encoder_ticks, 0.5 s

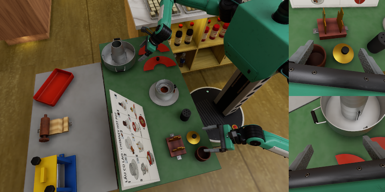R joints 65 68 -73 128 -139 88 87, 551 -373 162, 54 -30 -78, -47 -88 0, 110. L joints -8 55 -9 137 -140 51 16, 480 255 111, 70 -41 -59, -51 -86 0, 100. Torso joints 632. Base. Camera 842 344 970, -19 -45 -87, -91 42 -2
2785,2825,1222,3502,463,3052,3033,110,1957,2672,1946,3609,457,2632,2226,100,632,0,0,2048

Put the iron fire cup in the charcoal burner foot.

2734,2843,1206,3401,261,3005,3099,110,1848,2664,2044,3589,398,2615,2282,100,632,0,0,2048
